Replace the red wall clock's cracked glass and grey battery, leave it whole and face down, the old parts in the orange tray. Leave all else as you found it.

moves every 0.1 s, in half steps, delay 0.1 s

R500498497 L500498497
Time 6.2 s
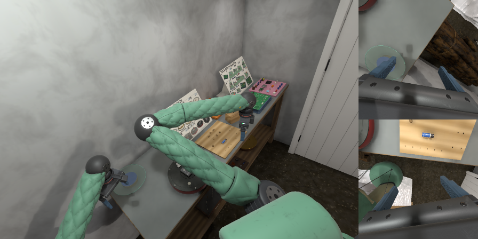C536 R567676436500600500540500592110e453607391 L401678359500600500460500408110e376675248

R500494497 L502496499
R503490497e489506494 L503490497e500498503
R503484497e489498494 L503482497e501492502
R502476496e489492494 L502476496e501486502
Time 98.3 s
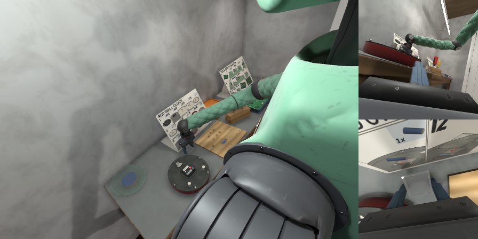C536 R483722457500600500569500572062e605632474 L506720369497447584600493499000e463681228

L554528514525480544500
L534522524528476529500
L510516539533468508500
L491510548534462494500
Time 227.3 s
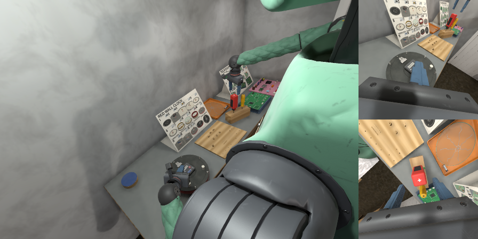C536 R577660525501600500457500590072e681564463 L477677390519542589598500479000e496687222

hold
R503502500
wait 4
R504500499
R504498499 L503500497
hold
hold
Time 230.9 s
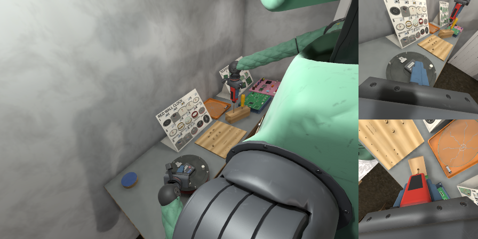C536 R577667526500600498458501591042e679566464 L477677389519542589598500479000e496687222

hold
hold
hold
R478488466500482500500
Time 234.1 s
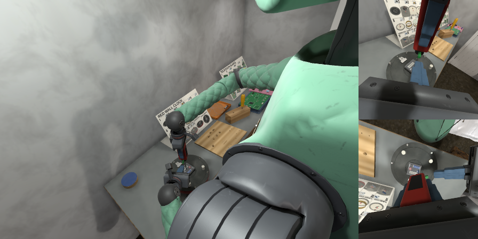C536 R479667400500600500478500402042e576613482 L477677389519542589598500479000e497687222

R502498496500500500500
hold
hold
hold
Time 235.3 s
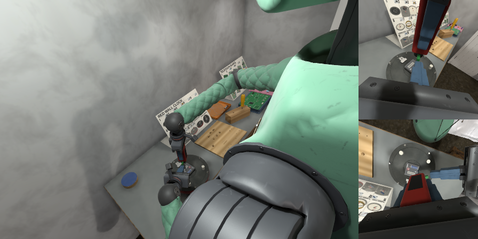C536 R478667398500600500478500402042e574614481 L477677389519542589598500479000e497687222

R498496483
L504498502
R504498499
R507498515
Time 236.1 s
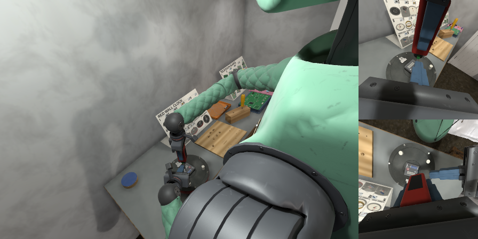C536 R478667399500600500478500402042e575613482 L477677389519542589598500479000e497687222

hold
hold
L499518477
L495542457
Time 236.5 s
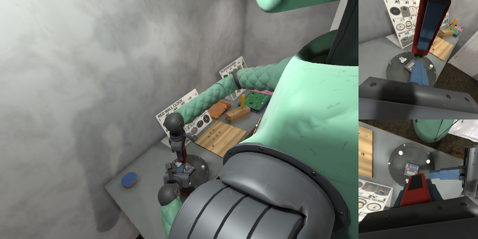C536 R478667399500600500478500402042e575613482 L477677389519542589598500479000e497687222

L494570466
L495588491
L501592513
R504498499 L503588521
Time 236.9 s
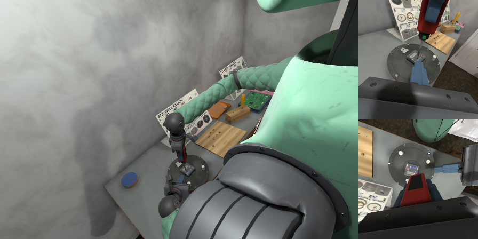C536 R478667399500600500478500402042e575613482 L475694384520542589598500479000e497684214

R520496475 L506568522
R537494444 L506550516498500501500e476506521
R545492424 L505530506e474502512
R547498417 L506520500e478502511
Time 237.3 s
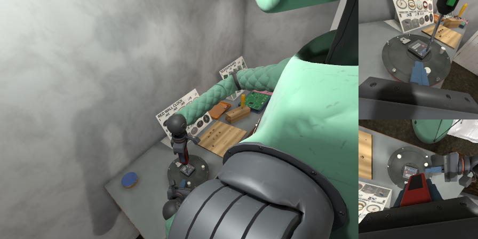C536 R483666391500600500478500402042e572617480 L475708388519542588598500479000e496685216

R535516443 L504514499e482502510
R522532468 L503514500e482502510
R511536488 L501514502e479500510
R506530498 L504520502e481500509
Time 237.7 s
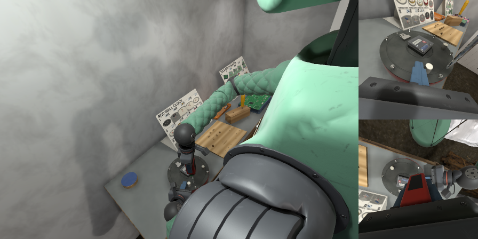C536 R489670380500600500478500402042e570621477 L475710388519542589598500479000e496685216

R503516503 L503520500e481502509
Le484504509
hold
hold
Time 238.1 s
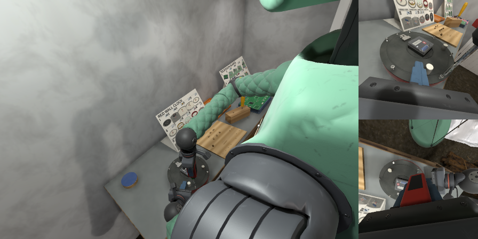C536 R489674380500600500478500402042e571623476 L475710388519540590598500479000e494684216

hold
hold
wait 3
R503502500
R501506502
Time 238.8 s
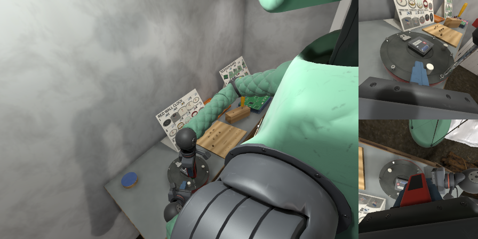C536 R489674380500600500478500402042e571623476 L475710388519540590598500479000e494684216

R503508503
R504510502
R503510500
R503510500
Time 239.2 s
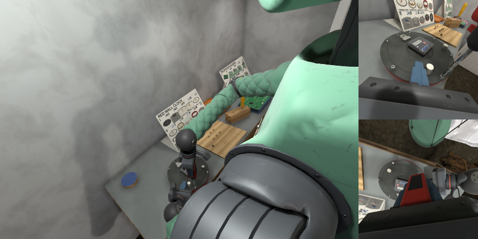C536 R489676380500600500478500402042e571624476 L475710388519540590598500479000e494684216

R503512500
R503514500
hold
R503516500
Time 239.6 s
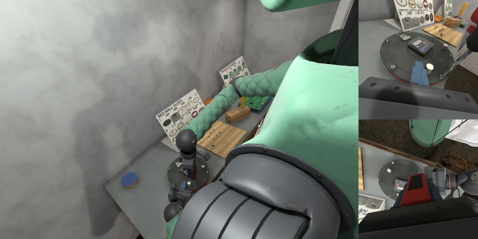C536 R489676380500600500478500402042e571624476 L475710388519540590598501479000e494684216

hold
hold
hold
R503516500
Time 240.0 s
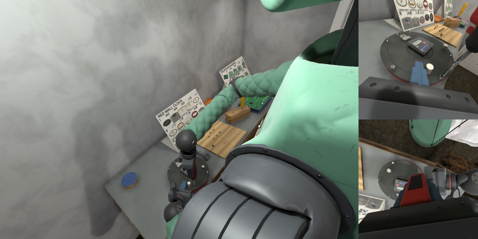C536 R489677380500600500478500402042e571624476 L475710388519540590598500479000e494684216

hold
hold
R504516502
hold
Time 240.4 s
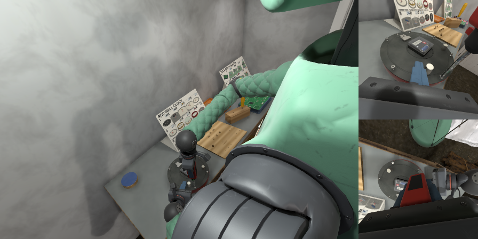C536 R489677380500600500478500402042e571624476 L475710388519540590598500479000e494684216

hold
R503516500
hold
hold
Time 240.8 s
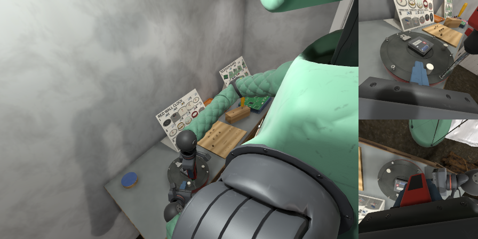C536 R489677380500600500478500402042e571624476 L475710388519540590598500479000e494684216

hold
R503514500
R503514500
R503514500
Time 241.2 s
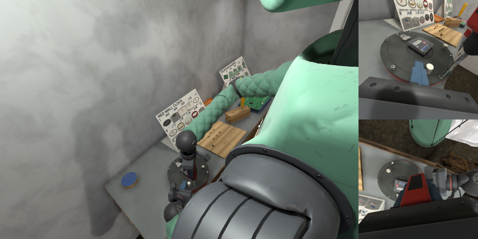C536 R489678380500600500478500402042e571625476 L475710388519540590598500479000e494684216

hold
hold
hold
hold
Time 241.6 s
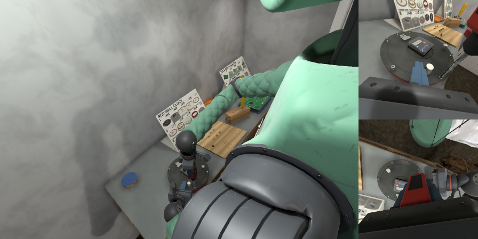C536 R489678380500600500480500402042e571624476 L475710388519540590598500479000e494684216

hold
hold
hold
hold
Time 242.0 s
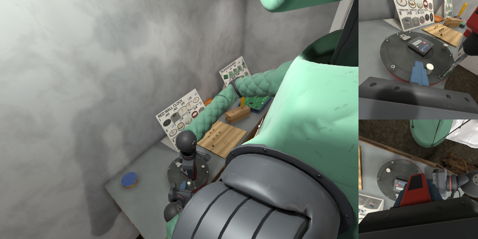C536 R489678380500600500480500402042e571624476 L475710388519540590598500479000e494684216

hold
hold
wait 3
R504508502498500501500
R504500502498496501500
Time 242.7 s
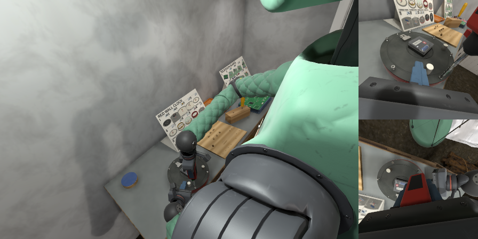C536 R489678380500600500480500402042e572624476 L475710388519540590598500479000e494684216

R503484500500496500500
R507468502
R526466512500502500500
R548478525500506500500
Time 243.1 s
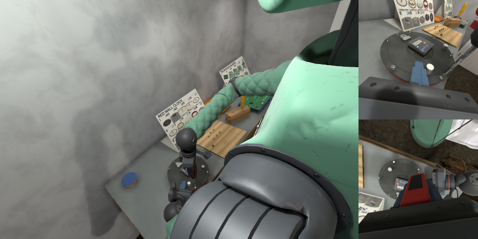C536 R490674380500600500481500402042e571623477 L475710388519540590598500479000e494684216

R563490546
R571496563500504500500
R562500571
R546502571
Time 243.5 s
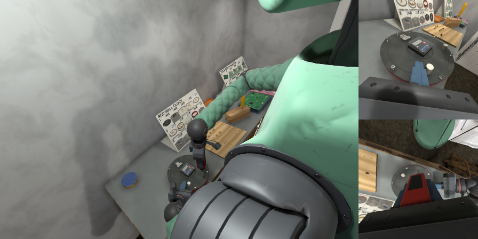C536 R503672391500600500478500403042e588617482 L475710388519540590598501479000e495684216

R527508553
R515512532
R506508513
hold
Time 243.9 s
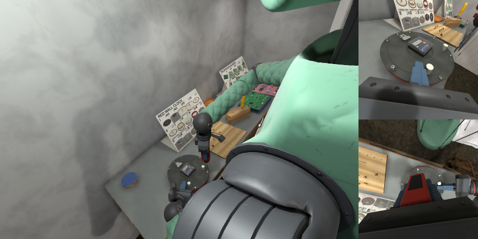C536 R508674401500600500478500403042e603611484 L475710388519540590598500479000e494684216

R503500500
hold
hold
hold
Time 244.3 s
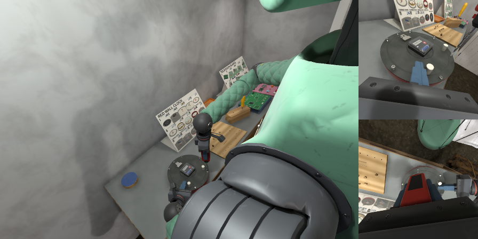C536 R509674401500600500478500403042e604611484 L475710388519540590598500479000e494684216

R503498500
hold
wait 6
R503500500
R503504500
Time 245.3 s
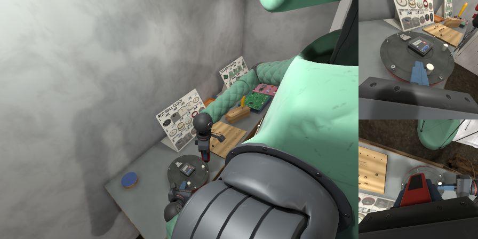C536 R509674401500600500478500403042e604611484 L475710388519540590598500479000e494684216

R503510500
R503512500501498502500
R501510502
R501508502
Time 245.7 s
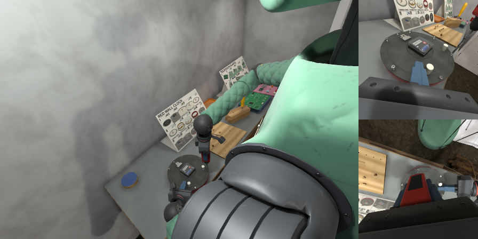C536 R509676401500600500479500402042e604612484 L475710388519540590598500479000e494684216

R503514503
R503516503
hold
R501518502
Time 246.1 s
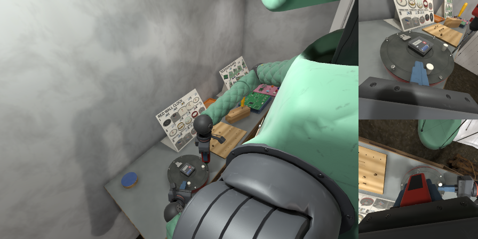C536 R509676401500600500479500402042e604612484 L475710388519540590598501479000e494684216

hold
R503518503
R503518503
hold
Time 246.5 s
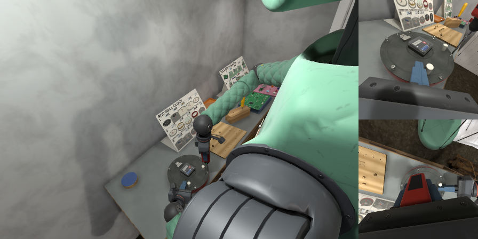C536 R508676401500600500479500402042e604612484 L475710388519540590598500479000e494684216

R504518502
hold
R503518503
hold
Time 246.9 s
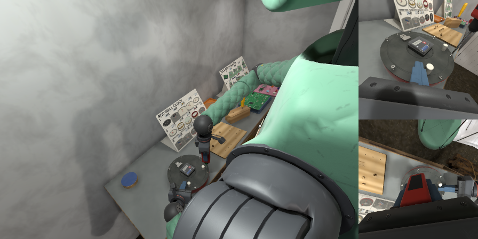C536 R509677401500600500479500402042e605612484 L475710388519540590598500479000e494684216

R501518502
hold
hold
R504518502
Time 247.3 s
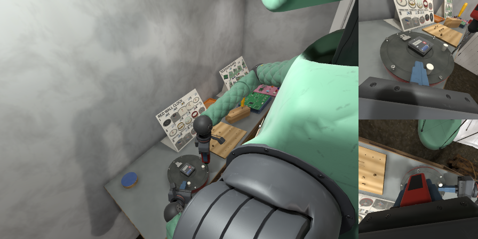C536 R508677401500600500479500402042e604612484 L475710388519540590598500479000e494684216

hold
hold
R503518503
hold
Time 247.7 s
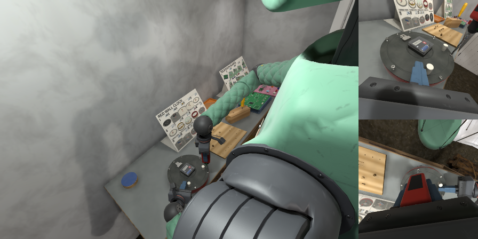C536 R509678401500600500479500402042e604612484 L475710388519540590598500479000e494684216

hold
hold
hold
hold
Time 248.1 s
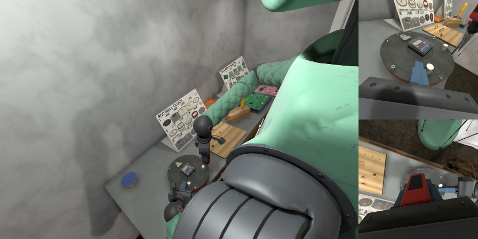C536 R508678401500600500480500402042e604612484 L475710388519540590598500479000e494684216

hold
hold
hold
R503516500
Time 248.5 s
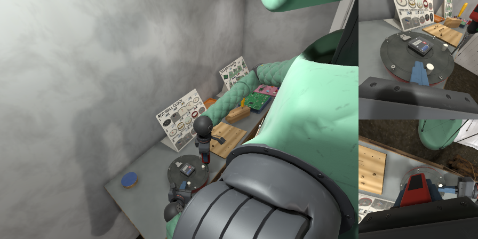C536 R508678401500600500480500402042e604612484 L475710388519540590598500479000e494684216

hold
R504516502498504501500
hold
hold
R503510500498500501500
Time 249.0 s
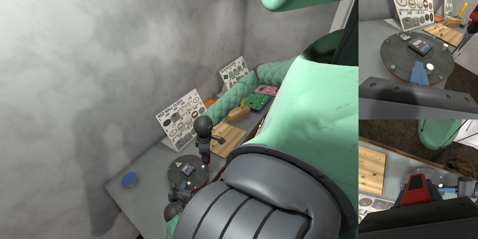C536 R509678401500600500480500402042e605612484 L475710388519540590598500479000e494684216

R503500500498496501500
R503484500
R502468506
R504466526501502502500 L506520498
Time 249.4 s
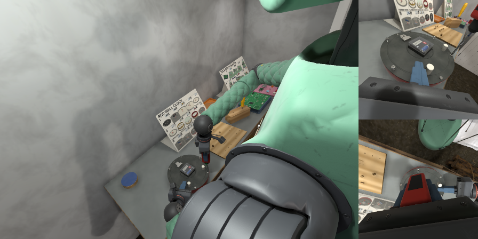C536 R508675402500600500481499402042e605610484 L475710388519540590598500479000e494684216

R504480550500504500500
R495490576500504500500
R482496592500504500500
R470500587
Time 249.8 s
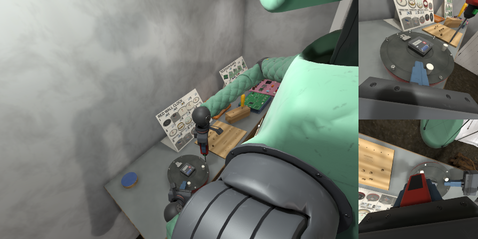C536 R507672414500600500479500402042e611605486 L475710388519540590598501479000e494684216

R464502574
R468506549
R480510528
R493508514
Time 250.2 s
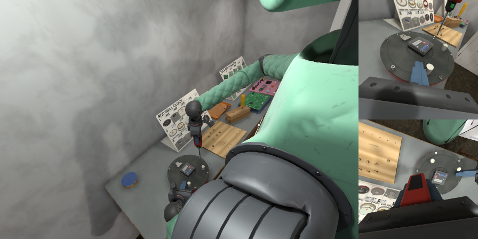C536 R500673428500600499478499402042e613601487 L475710388519540590598500479000e494684216

R501502504501500502500
hold
hold
hold
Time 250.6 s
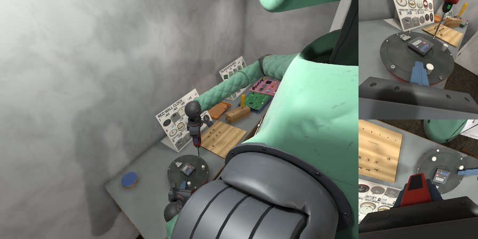C536 R500674429499600500478500402042e613602487 L475710388519540590598500479000e494684216

hold
R503500500
hold
R503500500
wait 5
R503502500
R503506500
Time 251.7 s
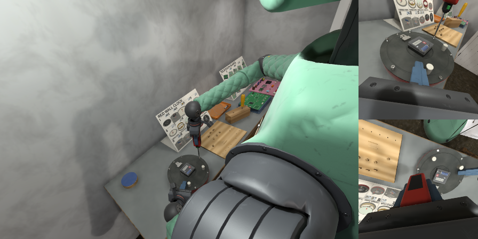C536 R500674429500600500478500402042e613602487 L475710388519540590598500479000e494684216

R503510500
R503510500
R503510500
R503514500
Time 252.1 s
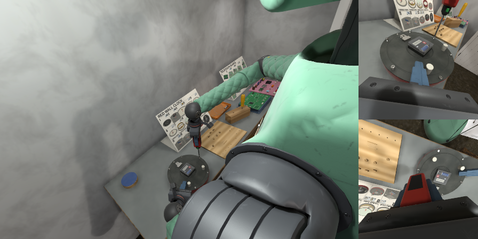C536 R500676429500600500478500402042e612603486 L475710388519540590598500479000e494684216

R503516500
hold
R501518502
hold
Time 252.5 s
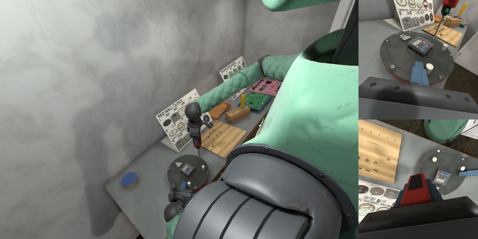C536 R500676429500600500478500402042e612603486 L475710388519540590598500479000e494684216

R503518500
hold
R504518502
R503518500
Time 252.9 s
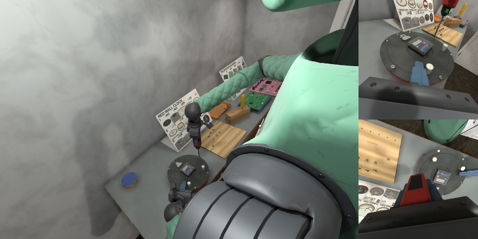C536 R500677429500600500478500402042e612603486 L475710388519540590598500479000e494684216

R503518500
R503518500
hold
R503518500
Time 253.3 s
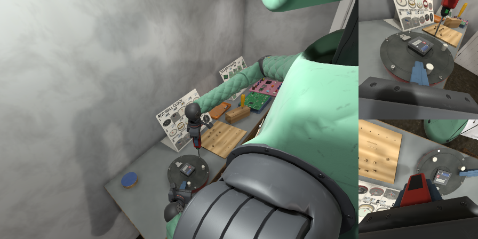C536 R500677429500600500478500402042e612603486 L475710388519540590598500479000e494684216

R503518500
hold
R503518500
hold
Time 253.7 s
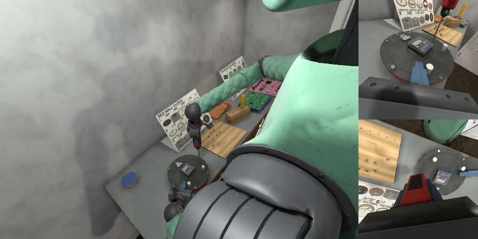C536 R500677429500600500478500402042e612603486 L475710388519540590598500479000e494684216

R503518500
hold
hold
R503518500
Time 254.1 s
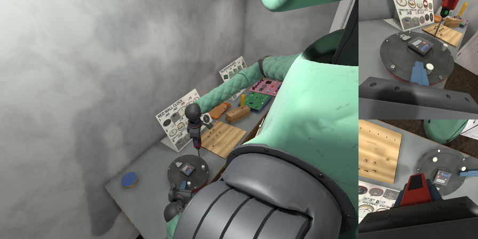C536 R500678429500600500478500402042e612603486 L475710388519540590598500479000e494684216

hold
hold
hold
hold
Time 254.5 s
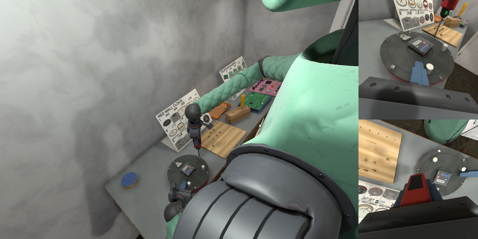C536 R500678429500600500480500402042e612603486 L475710388519540590598500479000e494684216

hold
hold
hold
R503510500501500502500
R503500500501496502500
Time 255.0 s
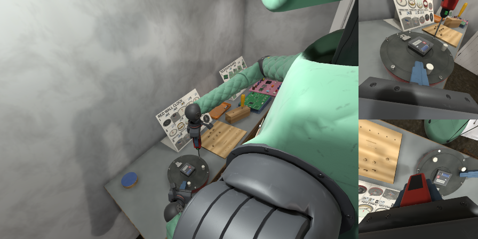C536 R500678429500600500479500402042e612603486 L475710388519540590598500479000e494684216

R503484500
R500470503
R482466513500502500500
R460478524500504500500
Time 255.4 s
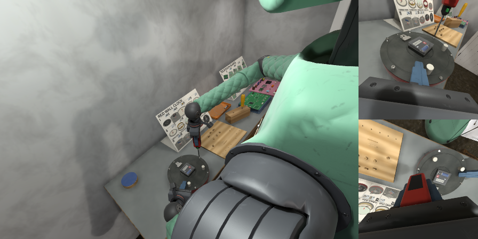C536 R499675430500600500481500402042e612602487 L475710388519540590598500479000e494684216

R433490529500504500500
R413496528500504500500
R412500515
R422502502
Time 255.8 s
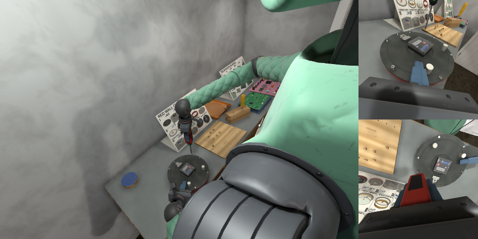C536 R485672435500600500478500402042e601603487 L475710388519540590598500479000e494684216

R446506496
R468508496
R490506498
hold
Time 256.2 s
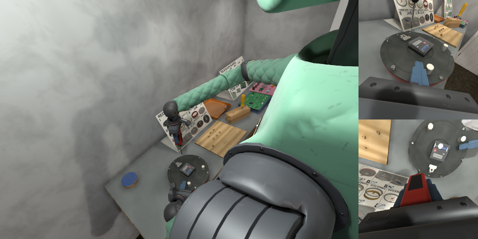C536 R471674436500600500478500402042e588605486 L475710388519540590598500479000e495684216

hold
hold
hold
hold
hold
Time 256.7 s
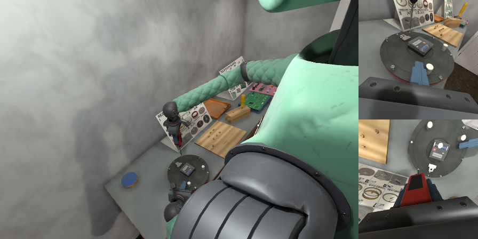C536 R471674435500600500478500402042e588606486 L475710388519540590598500479000e495684216

R501502502
R501508502
R503510500
R503510500
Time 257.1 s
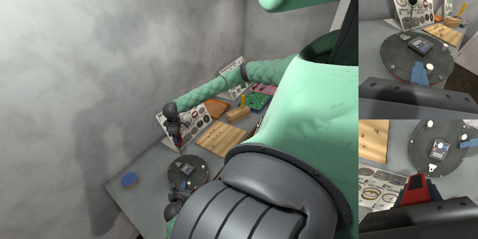C536 R471676436500600500478500402042e588606486 L475710388519540590598500479000e494684216

R503510500
R503510500
R503514500
R503514500500500503500
